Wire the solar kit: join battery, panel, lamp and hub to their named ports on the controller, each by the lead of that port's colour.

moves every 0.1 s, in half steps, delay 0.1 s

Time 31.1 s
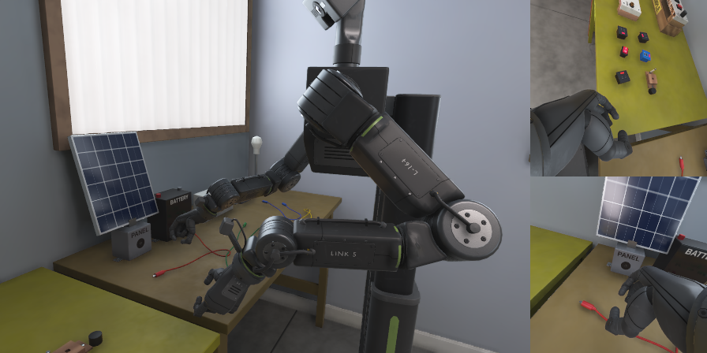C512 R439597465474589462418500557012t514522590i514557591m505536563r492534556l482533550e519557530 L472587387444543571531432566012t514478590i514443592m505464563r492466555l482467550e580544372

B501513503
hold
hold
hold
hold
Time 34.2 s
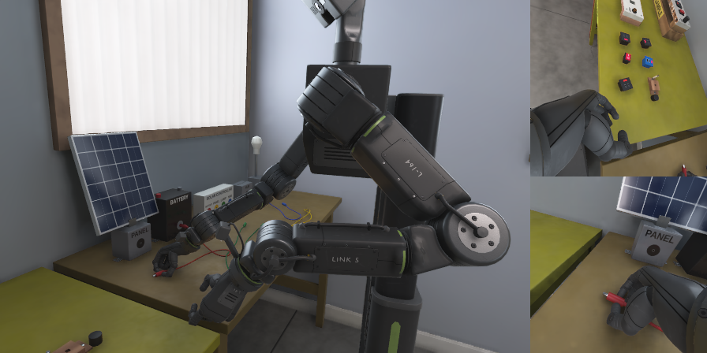C512 R429619457474589463418499558003t515528590i515551591m505536562r492534556l482533550e512558509 L472586383443543570531432566012t514478590i514443592m505464563r492466555l482467550e579544366

Rt501510495i502489494m500500498r500500498l500500498
Rt502517490i504483489m500500497r500500497l501500498
R500504502t502518489i504483489
Rt502519489i504483489m500500497r500500498l501501498
Rt502518490i504484490m500500497r500500498
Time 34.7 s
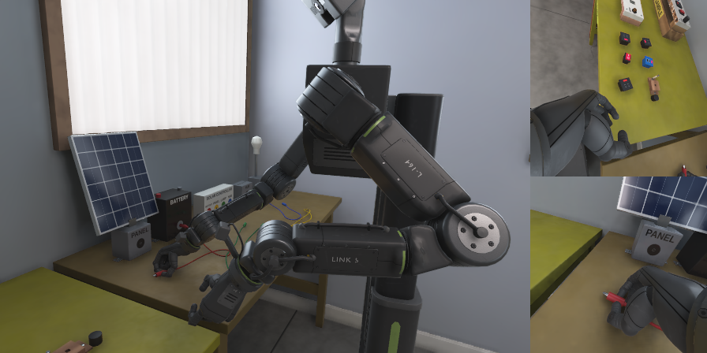C512 R429619457474589463418500558000t515529589i516548590m505536560r492534553l482533548e512558509 L472586383443543570531432566012t514478590i514443592m505464563r492466555l482467550e579544366

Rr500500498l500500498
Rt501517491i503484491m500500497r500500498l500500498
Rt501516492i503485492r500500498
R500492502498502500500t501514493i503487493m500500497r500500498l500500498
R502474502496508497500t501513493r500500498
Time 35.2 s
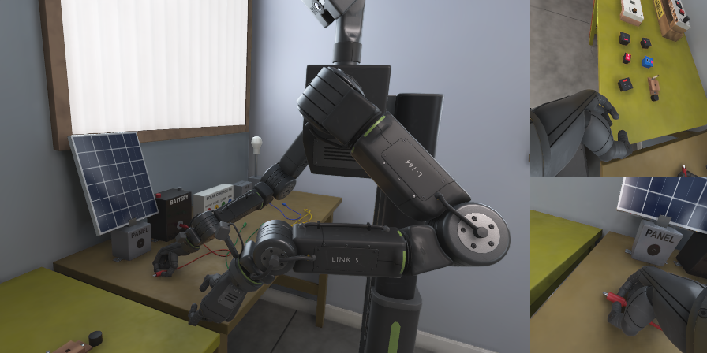C512 R429619457474589463418500558000t515530589i516548590m505536556r492534551l482534545e512558509 L472586383443543570531432566012t514478590i514443592m505464563r492466555l482467550e579544366

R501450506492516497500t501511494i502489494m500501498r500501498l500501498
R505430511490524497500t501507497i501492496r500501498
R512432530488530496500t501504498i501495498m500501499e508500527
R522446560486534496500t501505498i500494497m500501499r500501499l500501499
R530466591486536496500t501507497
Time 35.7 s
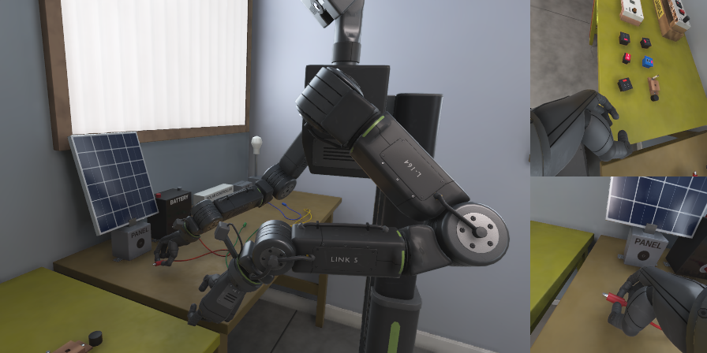C512 R429609458471588462426504567001t515529589i515548591m505537553r492535548l482535543e513558512 L471586383443543570531432566012t514478590i514443592m505464563r492466555l482467550e579544366

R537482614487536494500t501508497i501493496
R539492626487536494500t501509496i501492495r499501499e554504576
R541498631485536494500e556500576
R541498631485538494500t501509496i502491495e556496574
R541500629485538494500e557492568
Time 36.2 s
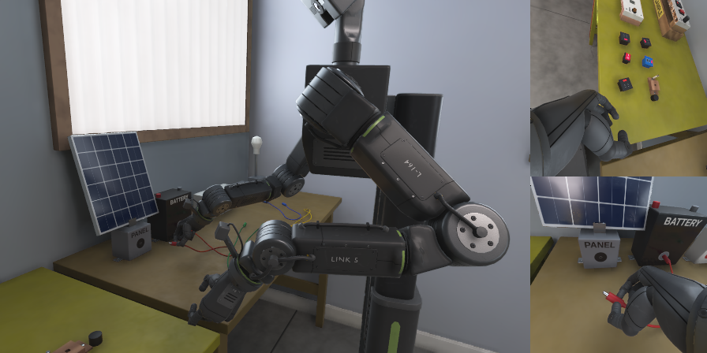C512 R435605478465586462443513581002t515529590i515548591m505538552r491536547l482535542e523559526 L471586383443543570531432566012t514478590i514443592m505464563r492466555l482467550e579544366

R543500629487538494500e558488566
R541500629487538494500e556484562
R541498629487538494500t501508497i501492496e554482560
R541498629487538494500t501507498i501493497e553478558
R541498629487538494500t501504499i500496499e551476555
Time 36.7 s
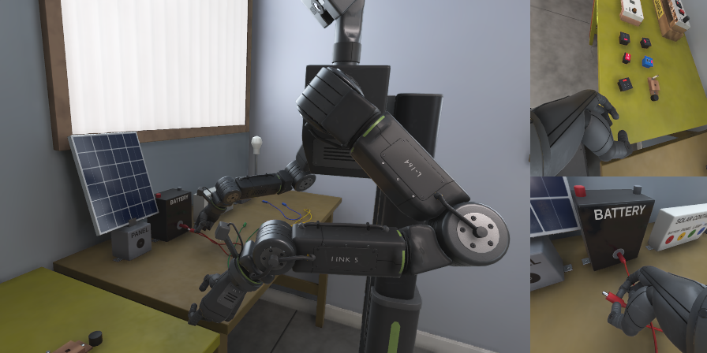C512 R444605507458583463470526592001t515529590i516548591m505538552r491536547l482535542e535557540 L471586383443543570531432566012t514478590i514443592m505464563r492466555l482467550e579544366

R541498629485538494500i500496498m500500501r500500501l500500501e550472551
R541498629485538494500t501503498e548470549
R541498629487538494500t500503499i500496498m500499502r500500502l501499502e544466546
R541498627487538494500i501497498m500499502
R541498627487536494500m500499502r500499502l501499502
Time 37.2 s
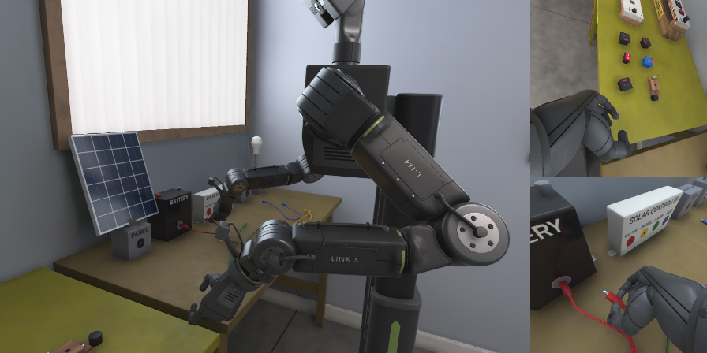C512 R452605534452581466497537593002t515528590i515549592m505538553r491536548l481535543e545551551 L472586383443543570531432566012t514478590i514443592m505464563r492466555l482467550e579544366

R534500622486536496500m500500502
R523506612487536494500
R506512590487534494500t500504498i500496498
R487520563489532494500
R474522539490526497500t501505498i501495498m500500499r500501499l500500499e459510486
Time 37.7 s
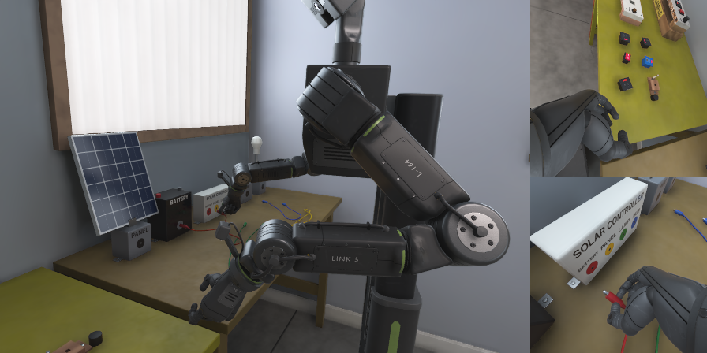C512 R458605559447580471522546586002t515528591i516549592m505537556r491535550l482534545e550546556 L472586383443543570531432566012t514478590i514443592m505464563r492466555l482467550e579544366

R469524522492522497500i501495498e454512482
R474518515494516497500t501506497i501494497m500500498r500501498e462508485
R483510506t500505498i500495498l500501499e475506489
Rt500504498i501496498e488502496
hold
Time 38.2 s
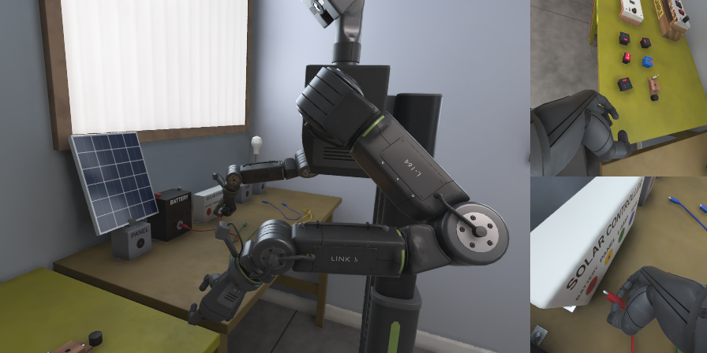C512 R453610565445579475536550579002t516529590i515548592m505537554r491536548l482534544e542548553 L471586383443543570531432566012t514478590i514443592m505464563r492466555l482467550e579544366

R502498500502502500500i501496498m500500501
Rt500503499r500499501l501499501
hold
Rm500500501
Ri500497498r500500501
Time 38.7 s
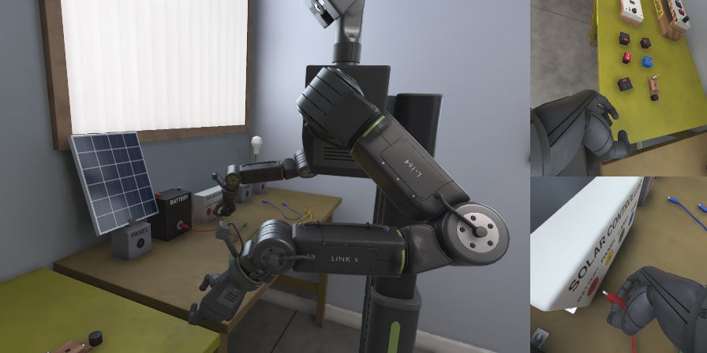C512 R452610565444579476537550579002t515528590i516549592m505537555r491535548l482535544e542548553 L472586383443543570531432566012t514478590i514443592m505464563r492466555l482467550e579544366

hold
Rm500500501l500500501
hold
Rt500504498i501496498
hold
